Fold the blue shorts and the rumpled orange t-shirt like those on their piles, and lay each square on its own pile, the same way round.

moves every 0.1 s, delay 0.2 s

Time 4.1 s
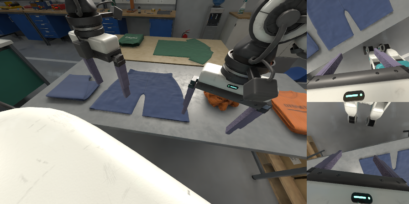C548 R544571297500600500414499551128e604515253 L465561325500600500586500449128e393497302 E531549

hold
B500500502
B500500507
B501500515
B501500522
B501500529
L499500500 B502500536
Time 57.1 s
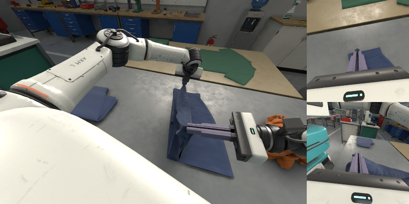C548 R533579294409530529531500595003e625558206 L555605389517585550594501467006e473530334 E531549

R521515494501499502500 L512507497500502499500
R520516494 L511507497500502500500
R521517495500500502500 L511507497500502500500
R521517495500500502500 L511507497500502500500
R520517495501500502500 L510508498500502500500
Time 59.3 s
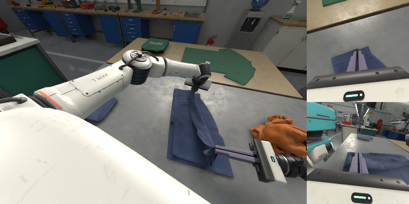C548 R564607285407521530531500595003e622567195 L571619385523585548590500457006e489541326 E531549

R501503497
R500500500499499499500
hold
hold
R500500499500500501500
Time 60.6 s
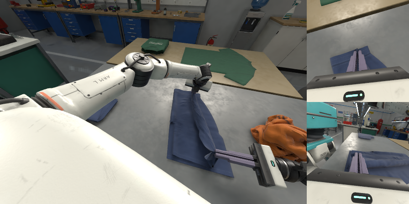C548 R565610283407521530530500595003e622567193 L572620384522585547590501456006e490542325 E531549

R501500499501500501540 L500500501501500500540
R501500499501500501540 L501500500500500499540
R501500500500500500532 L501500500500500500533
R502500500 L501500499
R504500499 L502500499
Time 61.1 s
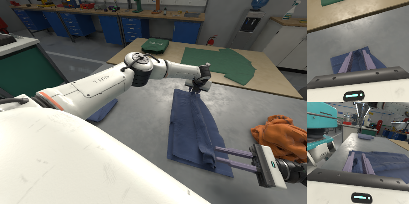C548 R565610282407520530530500595040e621568193 L572620384523585548590500457046e490542325 E531549

R507500497 L504500498500501499500
R511500496499500499500 L508500496
R516500495499500498500 L511500495501501500500
R520499494e504491497 L514500493501502500500
R522498493500500499500 L514500493
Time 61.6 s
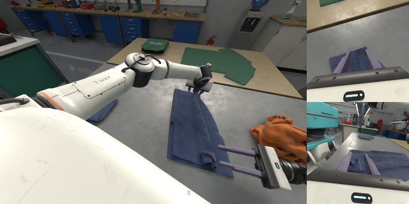C548 R568610281407520530530500595050e622567192 L574620384524585548590499456060e491542324 E531549

R522498493500500498500 L512499493501501499500
R519498493499500497500 L510497493501501500500
R518496494498500496500 L508494492
R518494494498500496500 L506489492
R518493494499500496500 L505485492
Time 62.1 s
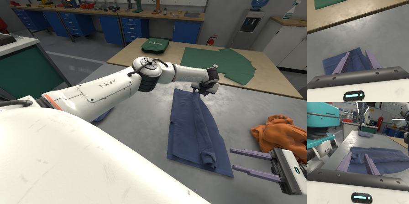C548 R580609277408525530531500595050e624562191 L581619380525584549589500454060e497543320 E531549

R517492493499500496500 L504481491
R516491494499500496500 L503481491
R509494496499500497500 L501488495
R503498499 L500496499
hold
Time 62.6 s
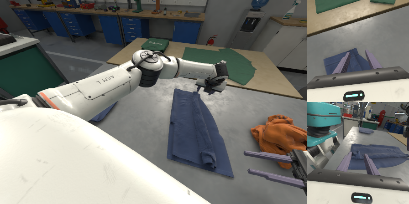C548 R590605274410533529531500595050e625557188 L584611375525584549589500454060e497538321 E531549

hold
R499499502499500498504 L495498500499497500500
R498498505498500495511 L488495500498493500504
R497497509498500492500 L481491501496489500500
R496497511497500489519 L475489500495486500507
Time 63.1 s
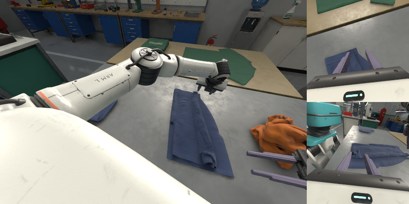C548 R590604274411535529531500595050e625556188 L583609375524584549589500455060e496537321 E531549

R495496512496500488500 L472489500495485500500
R494497513496500488510 L472490499495484501503
R493498513496500489500 L472490499495484501500
R492498513497500489508 L470491498495485501503
R491498514497500488500 L469491498495485501500
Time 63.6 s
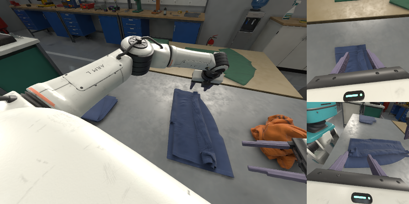C548 R588602280420554526531500595077e627553190 L570604375512588546598497480070e490531326 E531549

R490499514496500488507 L469492497495485501503
R490500515496500489500 L468493497496485501500
R489500515496500489508 L467495496495484501503
R488500515496500488500 L467496496495484501500
R488500515497499488500e500492525 L468496496495485500500
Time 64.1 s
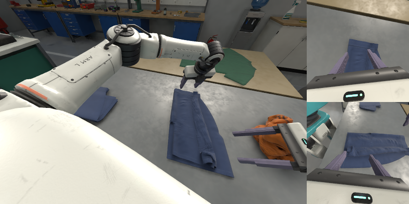C548 R583601288433571521531500595092e628551198 L553599373498592540600498509076e481526330 E531549

R488500513497498490500 L469497496495485498500
R489501513498498491500 L471499496494485497503
R488503513498498491500 L472500496494486496500
R488503513498498490504 L472500495495486496500e472496506
R487504513498497490500 L471499495495485496500
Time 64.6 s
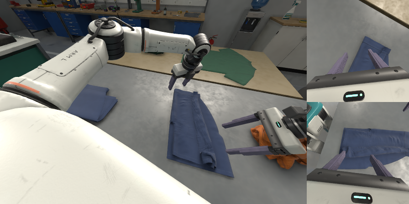C548 R577602295448584516529500596100e627548212 L537598371491595530593498535082e469524335 E531549

R486506513498497491505 L471499494495485495500
R485507514498498491500 L470500493495486495500
R484508514498498491500 L470499493494486495503
R483508515499497491500 L469499493494486496500
R482510514498497491500 L469500493495486496505
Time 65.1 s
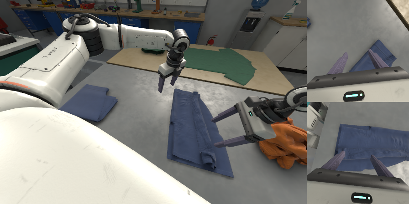C548 R569604302463592510524499597105e623546228 L521597368493598519580494560082e451523337 E531549

R482510515498498491503 L468500492495485495500
R481510516499498491500 L468499491494485495506
R480512515498497491500 L467500491494486496500
R480512515498497491500 L467500491495486496500
R480512516499497491500 L466500490495486496500
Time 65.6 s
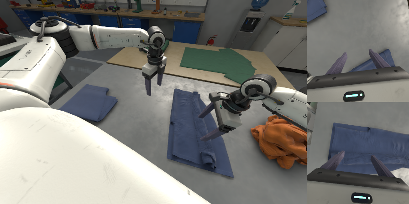C548 R558610311481598505519499598108e613545246 L502597363500600507557495582088e431524335 E531549

R480512516499498491500 L467500490495486496500
R483510513499498492500 L473500493495489496500
R488508509499498495500 L481500495496492497500
R494504504 L490500497
R498501501500500499500
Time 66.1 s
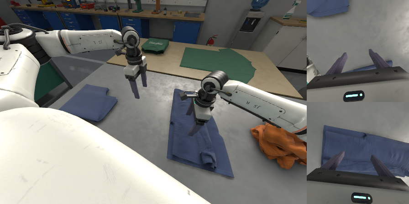C548 R548617320498600500514500599108e597545261 L484597358508600498534499594088e411527328 E531549

hold
hold
E498500
E481504
E452509
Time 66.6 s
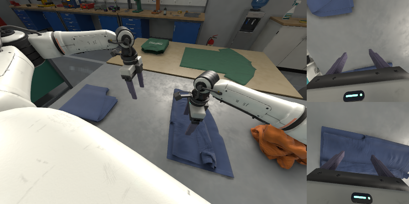C548 R546618321500600500513500599108e594545263 L482597357509600497531500595088e408528326 E531549

E421516
E402519
E404519
E426514
hold
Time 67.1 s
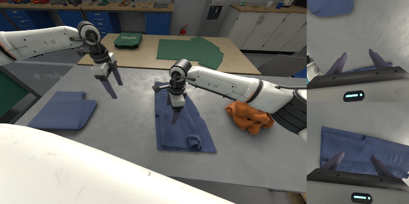C550 R526617329500600500491500600108e585544283 L455596350509600499509500600088e390527304 E518551

hold
hold
hold
hold
hold
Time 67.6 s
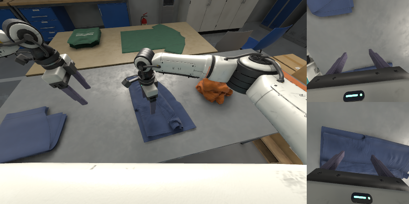C554 R495616332500600500460500592108e566543308 L421595331509600502478500598088e374526267 E500555

L500500500500499500500
R500502500
R501505501
R503509501
R506512502
R507514503500500501500
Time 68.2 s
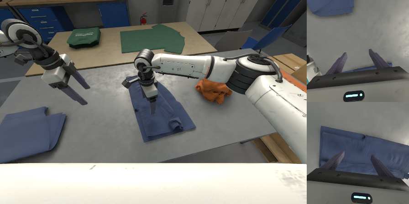C554 R495617332500600500460500592108e566544308 L421595331509600502477500597088e374526267 E500555

R507514503
R508513503
R510511504
R512507506
R513503506
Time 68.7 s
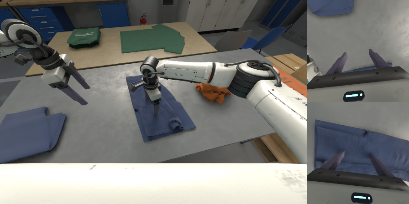C554 R499624334499600500460500592108e569547307 L421595331509600502477500597088e374526266 E500555

R514501506
R515500506
R515499506
R515499506
R515500506
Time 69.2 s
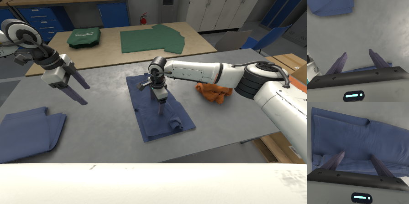C554 R507626337499600500460500592108e574548306 L421595331509600502477500597088e374526266 E500555

R515500507
R513500506
R510500505
R507500503
hold
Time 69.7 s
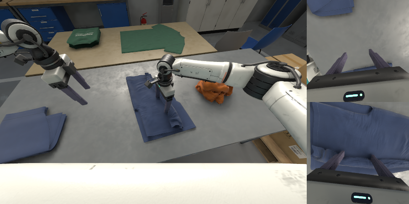C554 R515626341499600500460500592108e580547305 L421595331509600502477500597088e374526266 E500555

hold
hold
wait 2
R503500501
R507500503
R511500505
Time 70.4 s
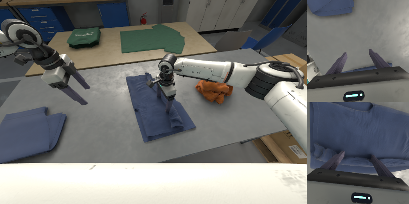C554 R516626341499600500460500592108e581547305 L421595331509600502477500597088e374526266 E500555

R513500506
R514500506500501499500
R515499506
R515499506
R515500506
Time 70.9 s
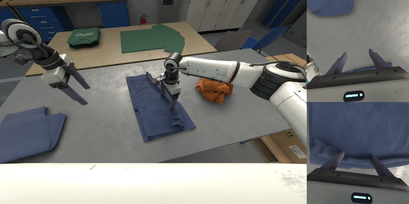C554 R522626344500600500461500592108e585546304 L421595331509600502477500597088e374526266 E500555

R514500506
R514500506
R515500506
R515500506
R515500506
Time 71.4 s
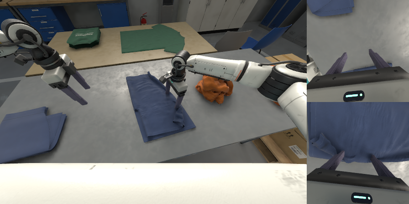C554 R531626348500600500461500592108e589546303 L421595331509600502477500597088e374526267 E500555

R515499506
R514497506
R513494505
R511491504
R509489504
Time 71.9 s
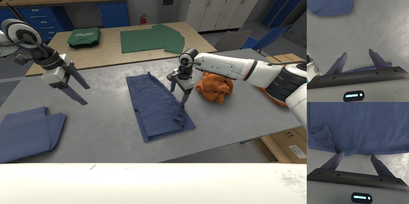C554 R539625351500600500461500592108e593545301 L421595331509600502477500597088e374526266 E500555

R507490503
R504492501
R502496500
hold
hold
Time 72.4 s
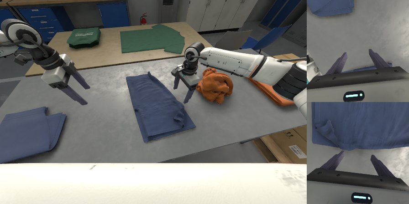C554 R543620352500600500461500592108e596542300 L421595331509600502477500597088e374526266 E500555

R496497496500502500492
R492494490500505500476
R489491484500508500500
R486489480500511500474
R484490478500512500500
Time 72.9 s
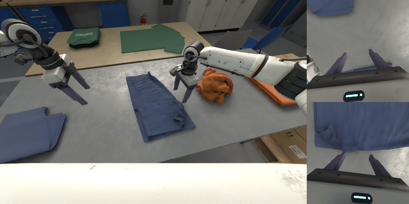C554 R541618350500600500464500593093e596542300 L421595331509600502477500597088e374526266 E500555

R483493476500511500487
R483497476500511500500
R483500476499512500491
R483502475499512500500
R483502475500512500490
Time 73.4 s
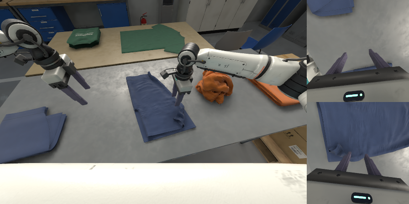C554 R532614337500600501487499599045e597541300 L421595331509600502477500597088e374526267 E500555

R483503476500512500500
R484505476499512500489e493502503
R486507477499513501500
R489509480500513501500
R494517483500508500500
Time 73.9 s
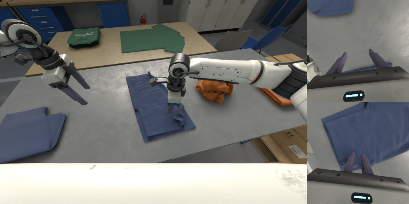C554 R523616323500600500511500599024e594542301 L421595331509600502477500597088e374526266 E500555

R498522488
R504519492
R508512496
R506506499
hold
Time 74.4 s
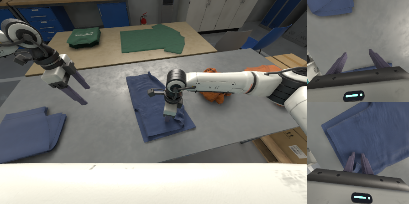C554 R522625316500600500521500598024e594547300 L421595331509600502477500597088e374526266 E500555

hold
R504500500
R508500499
R512500497
R515500497
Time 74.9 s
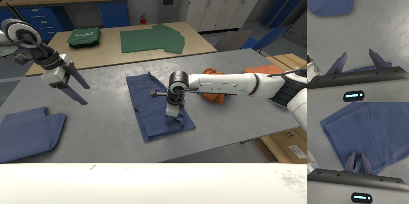C554 R524626316500600500521500598024e596548299 L421595331509600502477500597088e374526266 E500555

R516500497
R516500496
R516500496
R516500497
R517500497
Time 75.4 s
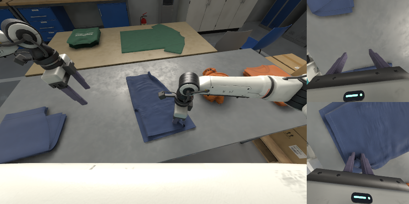C554 R532626314500600500520500598024e603547295 L421595331509600502477500597088e374526266 E500555

R517500496
R516500496
R516500496
R516500497
R516500496
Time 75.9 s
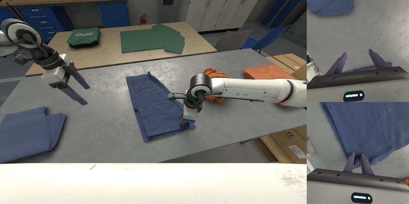C554 R541626312500600500520500598024e611546290 L421595331509600502477500597088e374526266 E500555

R516500496
R516500496
R516500496
R516500496
R516500496
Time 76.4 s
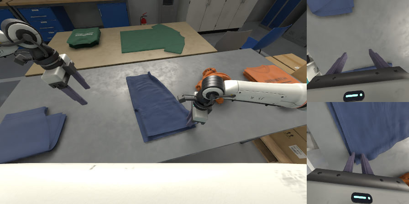C554 R550626310500600500520500598024e618545284 L421595331509600502477500597088e374526266 E500555

R516499496
R516497497
R515495498
R512491499
R509488500
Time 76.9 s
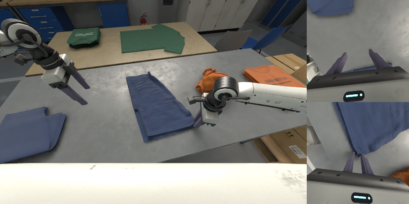C554 R558625308500600500520500598024e625543276 L421595331509600502477500597088e374526266 E500555

R507489500
R504492499
R502496500
hold
hold
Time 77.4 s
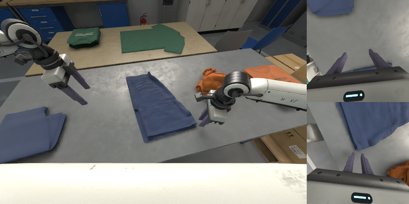C554 R563620308500600500520500598024e628540272 L421595331509600502477500597088e374526266 E500555

R500500500
R500499500500500500504 L501500500
R497496504500499501500e497496504 L507501501
R493493509500497502513e496494507 L515503502500500499500
R488489514500495502500 L524505503e507498512
R485487518500494502510 L530506504501499498503e509497514
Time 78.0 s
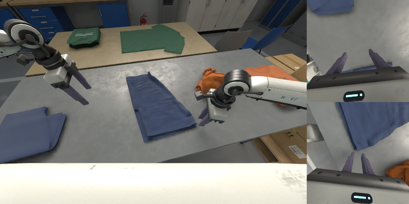C554 R562619309499600500519500598036e628540273 L423596331509600502477500597088e374526267 E500555

R484487520500494503500 L532506505
R484488520500494503509 L532507504500499498500
R483489520500494503500 L533507504
R482492520500493504511 L532509504501500498500
R482494521501493504500 L532509505501500497500
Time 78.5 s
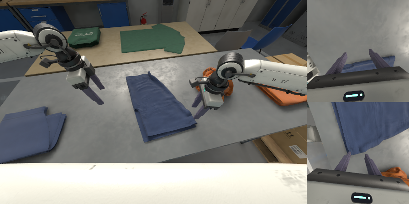C554 R555612318495600500509501600056e623537280 L438598333511599503476500597088e380525276 E500555

R482495522501493503510 L532510504501499497500
R482496522500493503500 L531511504501499498500
R482498522500493504505 L531511504501499498500
R481500523501493504500 L531511504
R480502523500494503503 L531512504501500498500e519502516
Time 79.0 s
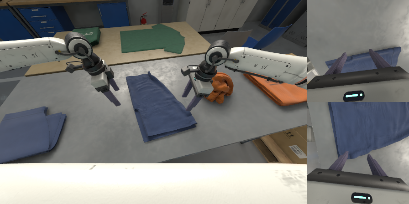C554 R544608331488599498494501600082e614537289 L458604335515599504474500597091e388527285 E500555

R480506523500494502500 L530513504
R480510524500494502503 L529513504500499498500
R480512523500494503500 L529514503
R480514522501494503504 L527515503501499499500
R484518519501494503500 L522519503501499499500
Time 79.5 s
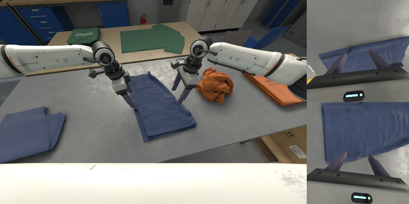C554 R534611343484599496483502599088e602540297 L473610338518598505473500596091e399530294 E500555

R488522514500493502500 L517522502501500498500
R493520508 L509521501
R498516502501499501500 L502516500
R500509500 L500508500
L500503500
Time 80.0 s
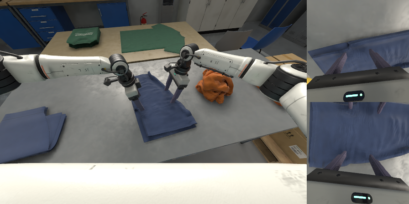C554 R526622351480598493472501596092e591546302 L484622339520598506473500596091e407536299 E500555

hold
hold
hold
R500502500 L500501500
R500504500 L500503500
R500505500 L500504500
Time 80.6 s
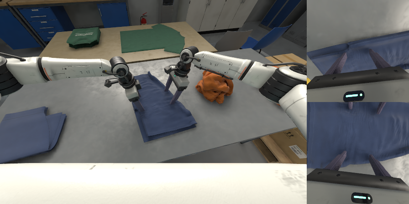C554 R526623351480598494472500596092e591547302 L484623339520598506473500596091e407537299 E500555

R500504500 L500504500
R500504500 L500504500
R500504500 L500504500
R500504500 L500504500
R500504500 L500505500
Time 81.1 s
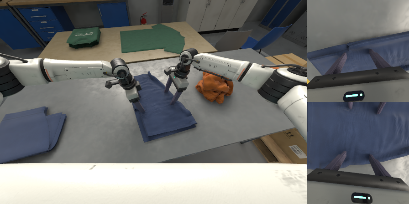C554 R526625351480598494472500596092e591548302 L484625339520598506473500596091e407538299 E500555

R500504500 L500505500
R500505500 L500506500
hold
R500505500499500500493 L500506499500500500494
L500505500
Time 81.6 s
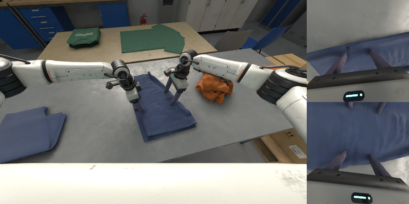C554 R526627352479598494472500596092e590549302 L484627339520598506473500596091e408539300 E500555

hold
R500505500500500500504
hold
R501505499
R501505499499499500494 L499505499499500500494
